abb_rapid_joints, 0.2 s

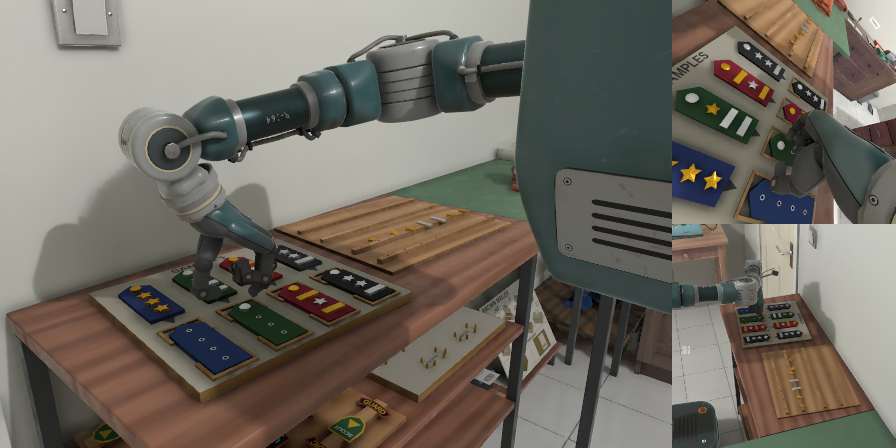R joints 85 -2 -99 77 -96 109 -6, 483 98 890, 1 14 -99, -8 -99 -14, 22, tips 16 22 107, 15 76 113, 6 43 74, -10 40 66, -21 39 60. Torso joints 687. Base. Camera -37 398 1175, 70 -65 -30, -68 -73 -1
MoveAbsJ [84.8,-2.3,-99.0,77.0,-96.1,109.3,-5.7], vmax, fine, tool0;
g_MoveTo 22.5;
Set_thumb [16.5,22.3,106.6];
Set_index [15.4,76.3,112.6];
Set_middle [5.7,43.2,74.0];
Set_ring [-9.9,40.3,65.9];
Set_little [-21.5,39.0,59.6];
Set_torso [687.5];
Set_base [0.0,0.0,0.0];

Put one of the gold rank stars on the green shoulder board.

MoveAbsJ [90.5,2.5,-103.5,82.5,-91.0,106.2,-6.5], vmax, fine, tool0;
g_MoveTo 20.0;
Set_thumb [16.5,22.4,106.6];
Set_index [16.3,71.8,108.4];
Set_middle [5.7,43.2,74.1];
Set_ring [-9.9,40.4,65.9];
Set_little [-21.4,39.5,59.2];
Set_torso [678.6];
Set_base [-0.1,-0.1,0.0];
